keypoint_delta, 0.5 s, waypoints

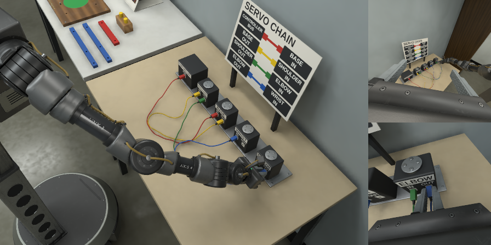R 286 1139 667, 66 64 39, 51 0 -86, 13. L -398 546 1113, 91 29 -29, -32 5 -95, 110. Camera 1199, 0 78 62, 100 0 0

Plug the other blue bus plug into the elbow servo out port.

R498500499493499513506499491 L499500500501500499501500499
